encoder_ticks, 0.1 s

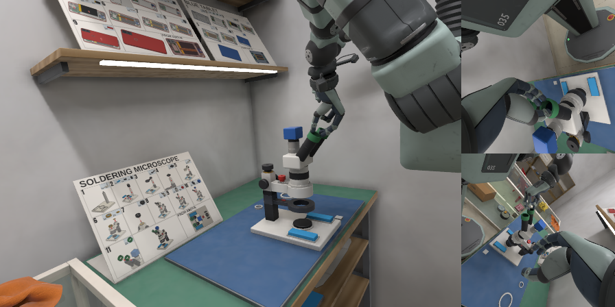R joints 158 56 46 103 60 -60 -113, 393 -243 414, 0 0 -100, 9 100 0, 38, tips 13 14 105, 20 64 105, 5 64 105, -8 34 55. L joints 152 24 65 134 29 -24 -107, 317 6 334, 57 1 -82, 57 71 41, 15, tips 13 -24 105, 20 -52 105, 5 -52 105, -8 -34 55. Torso joints 783. Base. Camera 42 677 420, 65 -74 -18, -76 -65 -11
3850,2683,2575,3221,2732,1361,763,38,13,14,105,20,64,105,5,64,105,-8,34,55,3778,2322,2791,3578,2376,1776,828,15,13,-24,105,20,-52,105,5,-52,105,-8,-34,55,783,0,0,2048

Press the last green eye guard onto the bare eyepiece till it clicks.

3844,2676,2573,3212,2730,1358,759,38,13,13,105,20,64,105,5,64,105,-8,34,55,3758,2315,2772,3569,2376,1792,806,15,12,-25,104,20,-53,106,5,-53,105,-8,-34,55,782,0,0,2048
